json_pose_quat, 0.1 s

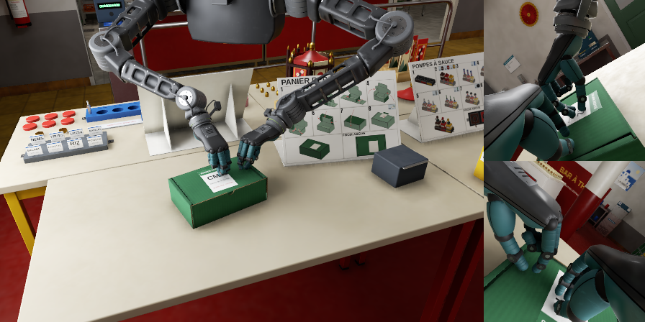R 476 137 896, 8 11 -99, 60 79 13, 6, tips 15 38 124, 23 59 125, 6 58 125, -10 40 66. L 431 194 895, 37 -20 -91, -80 43 -42, 0, tips 16 -39 123, 16 -59 125, 6 -44 74, -10 -40 66. Base. Camera 1307 537 1474, -80 -32 -51, -36 93 -3
{"right": {"position": [0.476, 0.137, 0.896], "rotation": [0.020, 0.320, 0.945, 0.063], "gripper": 0.006, "thumb": [0.015, 0.038, 0.124], "index": [0.023, 0.059, 0.125], "middle": [0.006, 0.058, 0.125], "ring": [-0.010, 0.040, 0.066]}, "left": {"position": [0.431, 0.194, 0.895], "rotation": [0.109, -0.503, 0.838, -0.184], "gripper": 0.000, "thumb": [0.016, -0.039, 0.123], "index": [0.016, -0.059, 0.125], "middle": [0.006, -0.044, 0.074], "ring": [-0.010, -0.040, 0.066]}, "base": [0.000, 0.000, 0.000]}

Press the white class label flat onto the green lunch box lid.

{"right": {"position": [0.461, 0.115, 0.896], "rotation": [0.014, 0.321, 0.946, 0.046], "gripper": 0.018, "thumb": [0.014, 0.025, 0.127], "middle": [0.006, 0.059, 0.125]}, "left": {"position": [0.430, 0.193, 0.884], "rotation": [0.109, -0.505, 0.837, -0.181], "gripper": 0.020, "thumb": [0.014, -0.016, 0.127], "index": [0.015, -0.060, 0.125]}}
